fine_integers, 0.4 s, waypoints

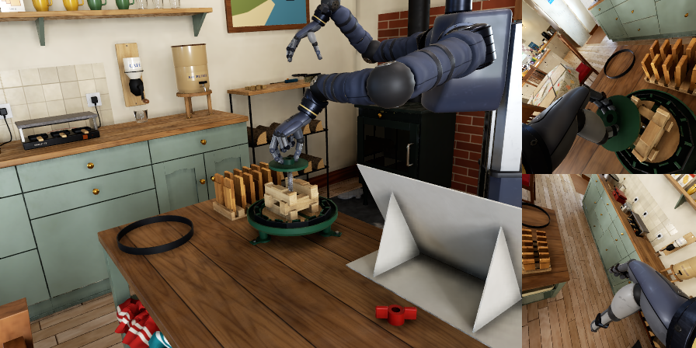R 531 -303 495, 0 0 -100, 100 0 0, 96, tips 15 -12 123, 21 106 124, 4 106 125, -13 107 122, -28 104 102. L 536 226 238, 0 1 -100, -95 -30 0, 25, tips 15 -27 124, 25 -66 125, 6 -68 125, -10 -43 56, -22 -42 51. Base. Camera 361 1363 560, 21 -93 -30, -98 -20 -7
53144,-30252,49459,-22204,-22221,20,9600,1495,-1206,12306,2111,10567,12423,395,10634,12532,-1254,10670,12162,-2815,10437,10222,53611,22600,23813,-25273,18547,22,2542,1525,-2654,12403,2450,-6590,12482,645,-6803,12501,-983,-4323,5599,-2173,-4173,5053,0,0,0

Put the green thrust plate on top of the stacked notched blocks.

53049,-30276,49489,-22202,-22220,10,9600,1492,-1200,12307,2113,10562,12425,393,10631,12533,-1256,10666,12164,-2816,10434,10224,53773,19989,22637,-24997,19038,-42,1090,1919,-5854,11196,2165,-4948,11906,568,-5134,11792,-1000,-4306,5578,-2123,-4131,5137,1,0,4
